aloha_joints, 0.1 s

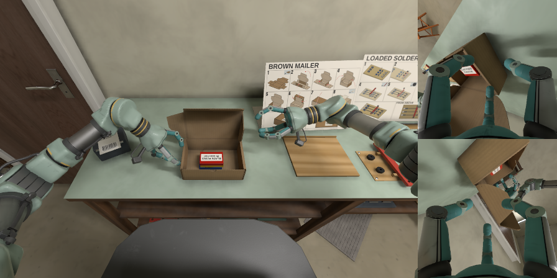R joints 69 47 -83 64 -50 82 33, 564 -192 999, 0 94 -35, -42 32 85, 60, tips 0 -38 146, 33 19 146, -33 19 146. L joints 51 40 -52 100 -123 95 108, 491 121 933, -1 -55 -83, 0 83 -55, 69, tips 0 43 147, 39 -12 147, -40 -16 147. Torso joints 427. Base. Head 0 49. Camera 105 -1 1460, 66 0 -75, 0 -100 0
[0.887, 0.695, -0.906, 1.742, -2.150, 1.658, 1.887, 0.48, 0.000, 0.043, 0.147, 0.039, -0.012, 0.147, -0.040, -0.016, 0.147, 1.198, 0.822, -1.447, 1.119, -0.865, 1.426, 0.584, 0.42, 0.000, -0.038, 0.146, 0.033, 0.019, 0.146, -0.033, 0.019, 0.146, 0.427, 0.000, 0.000, 0.000, 0.001, 0.849]

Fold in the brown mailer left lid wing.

[0.918, 0.760, -0.891, 1.741, -2.105, 1.694, 1.830, 0.48, 0.000, 0.042, 0.147, 0.038, -0.016, 0.147, -0.039, -0.018, 0.147, 1.324, 0.960, -1.592, 1.449, -1.014, 1.164, 1.096, 0.46, 0.000, -0.040, 0.146, 0.036, 0.021, 0.146, -0.036, 0.021, 0.146, 0.428, 0.000, 0.000, 0.000, 0.002, 0.848]
